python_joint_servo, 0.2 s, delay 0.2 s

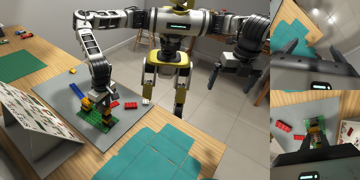R joints 103 47 -113 83 -79 77 -30, 507 -291 109, -1 0 -100, 89 -46 -1, 30. L joints 114 30 -99 78 -70 98 -132, 499 157 286, 0 0 -100, 0 100 0, 110. Torso joints 385. Base. Camera 991 -116 661, -75 -7 -66, -13 99 3
right.servo_j([1.793, 0.829, -1.980, 1.457, -1.385, 1.351, -0.520])
right.gripper.move(0.030)
left.servo_j([1.998, 0.527, -1.720, 1.364, -1.225, 1.714, -2.306])
left.gripper.move(0.110)
torso.move(0.385)
base.move(0.000, 0.000, 0.000)

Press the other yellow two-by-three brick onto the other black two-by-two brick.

right.servo_j([1.785, 0.830, -1.984, 1.461, -1.399, 1.336, -0.514])
right.gripper.move(0.000)
